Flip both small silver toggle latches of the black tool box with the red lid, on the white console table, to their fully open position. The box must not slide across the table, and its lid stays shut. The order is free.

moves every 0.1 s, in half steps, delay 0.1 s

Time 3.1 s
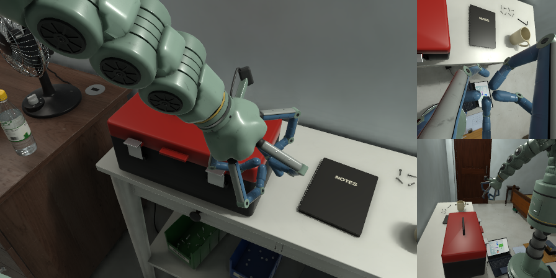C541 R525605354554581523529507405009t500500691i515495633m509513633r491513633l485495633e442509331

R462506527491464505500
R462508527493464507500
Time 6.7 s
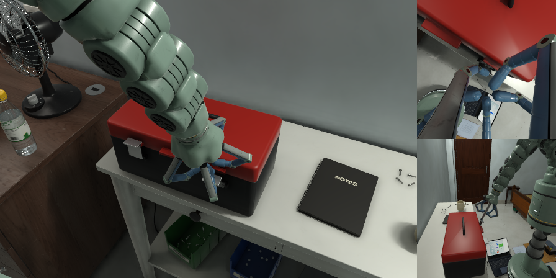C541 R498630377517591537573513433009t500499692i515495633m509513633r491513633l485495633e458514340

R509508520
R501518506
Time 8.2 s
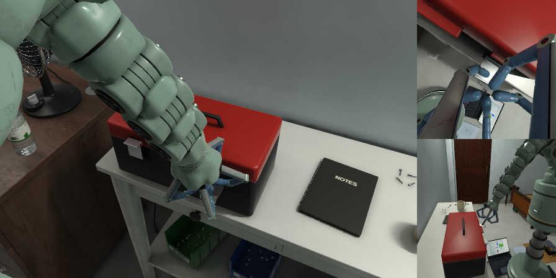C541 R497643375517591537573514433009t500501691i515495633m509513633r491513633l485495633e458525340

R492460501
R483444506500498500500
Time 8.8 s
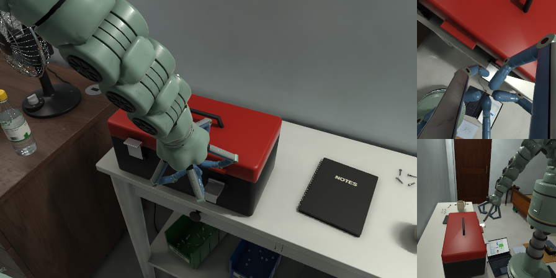C541 R489630377515591538576514437009t500500692i515495633m509513633r491513633l485495633e449514340

R412464537500484500500e430470494
R413464538500484500500e438468493
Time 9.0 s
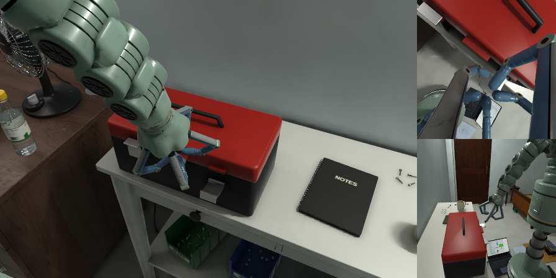C541 R477625383513591540581513443009t500500692i515495633m509513633r491513633l485495633e438509339

R413462540500482498500e446468494
R415462540500482498500e450466495
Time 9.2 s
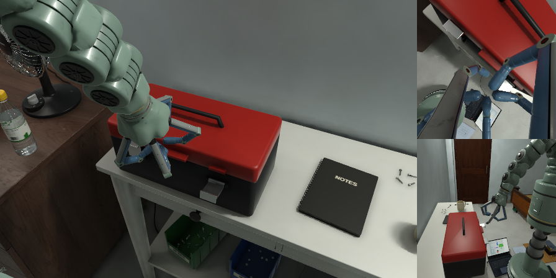C541 R470622385512591540583513447009t500500692i515495633m509513633r491513633l485495633e435508338

R422464537500484498500
R431470530500488500500
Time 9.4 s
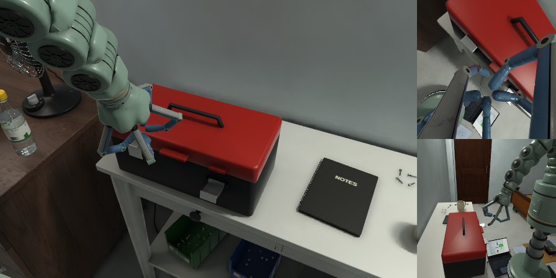C541 R459616391510590542588512454009t500500692i515495633m509513633r491513633l485495633e428502338

R450480521500492500500
R468488513502494500500
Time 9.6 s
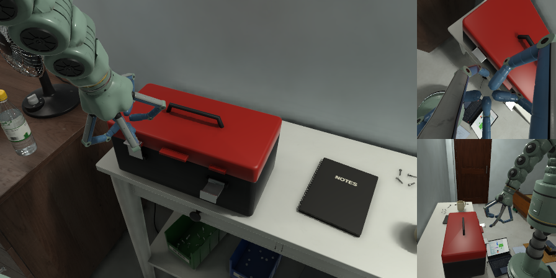C541 R452614394508590542589512457009t500500692i515495633m509513633r491513633l485495633e427498338

R485494508
R495496503500498500500
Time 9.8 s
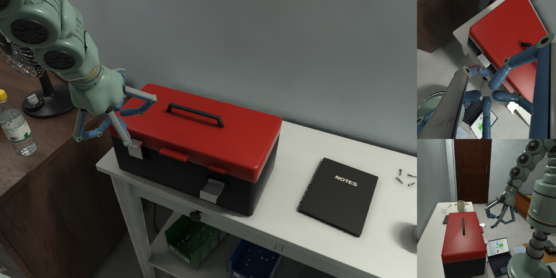C541 R449613395507590542590512458009t500500692i515495633m509513633r491513633l485495633e426498338

hold
R502500500
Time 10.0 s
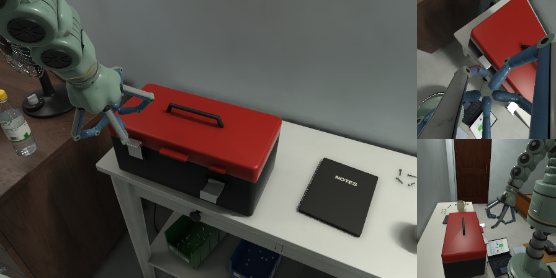C541 R449612395507590542590512459009t500500692i515495633m509513633r491513633l485495633e426497338

hold
R502508502
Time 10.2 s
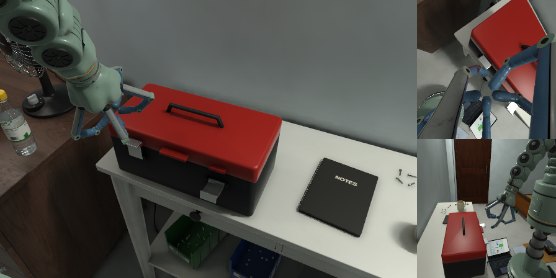C541 R449612395507590542590512459009t500500692i515495633m509513633r491513633l485495633e427497338

R501522508
R502540516
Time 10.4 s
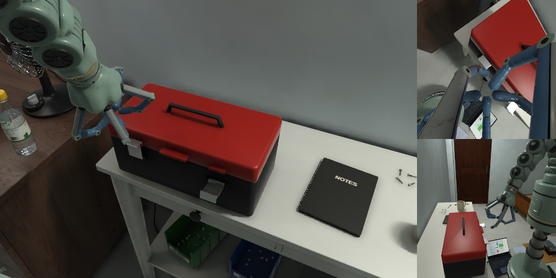C541 R449613395507590542590512459009t500500692i515495633m509513633r491513633l485495633e427498339

R502558527
R505564531
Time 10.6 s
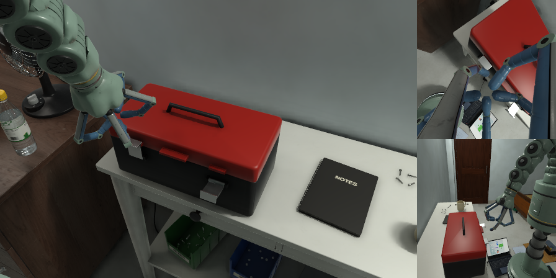C541 R449617397507590542591512459009t500500692i515495633m509513633r491513633l485495633e427502341

R501560531
R500544524
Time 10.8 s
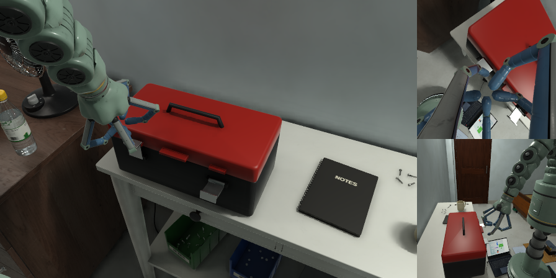C541 R450624400507591541590511459009t500500692i515495633m509513633r491513633l485495633e430508345

R502530510
R498514502
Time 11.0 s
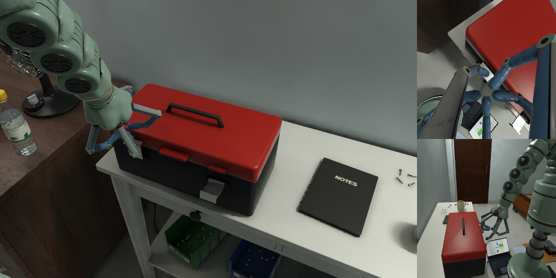C541 R450630402507591541590512459009t500500692i515495633m509513633r491513633l485495633e433512347

R494508489
R491512480
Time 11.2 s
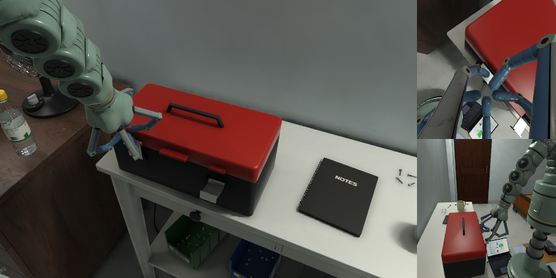C541 R450631403507590542590512459009t500501691i515495633m509513633r491513633l485495633e432514347

R491514476
R492506483t500498502e484508487
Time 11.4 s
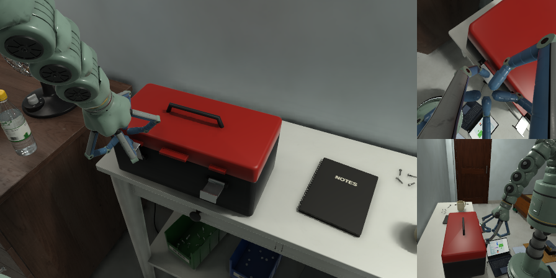C541 R449632401507590542590512459009t500501690i515495633m509513633r491513633l485495633e429516344

R499494494e496492499
R503486507e508480511
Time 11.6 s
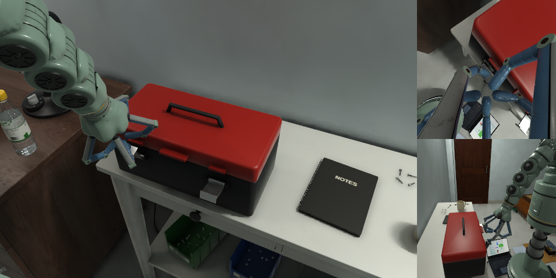C541 R448632399507590543591512459009t500500692i515495633m509513633r491513633l485495633e427516342

R508484517t500500499
R509492522
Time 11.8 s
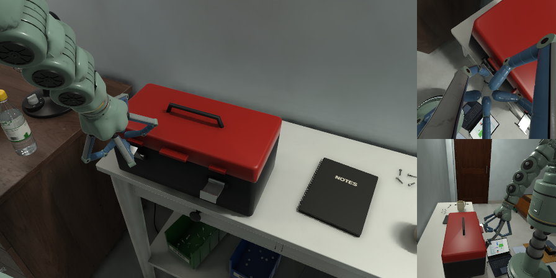C541 R448631399507590543590512459009t500499692i515495633m509513633r491513633l485495633e427515343

R511504522
R506514513
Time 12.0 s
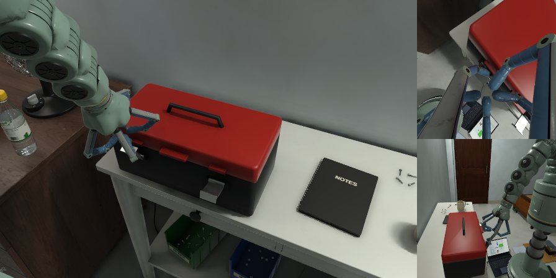C541 R449630401507590542590512459009t500500691i515495633m509513633r491513633l485495633e430513346

R498522498
R492530485
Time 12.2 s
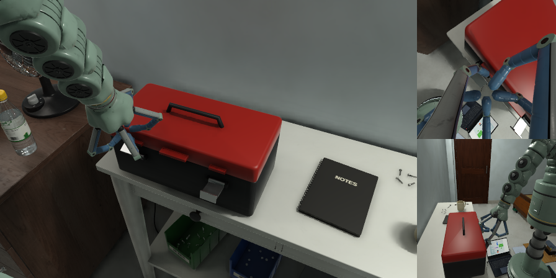C541 R450631403507590542590512459009t500500691i515495633m509513633r491513633l485495633e433514348

R489536476
R490538474t500501500
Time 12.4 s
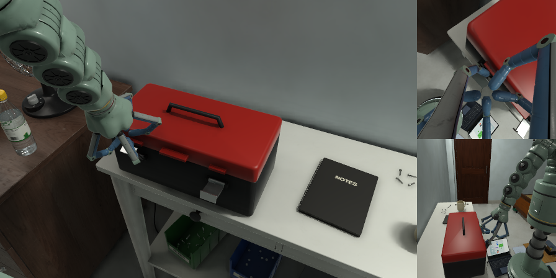C541 R449634402507590542591512459009t500500691i515495633m509513633r491513633l485495633e431517346

R493536479
R496530487
